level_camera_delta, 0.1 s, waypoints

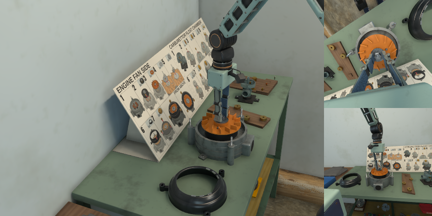R 170 667 1101, 0 100 1, -61 1 -79, 29. Base. Camera 807, -3 50 87, 100 6 0

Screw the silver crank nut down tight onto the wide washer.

R500499501500397500500 B500500500
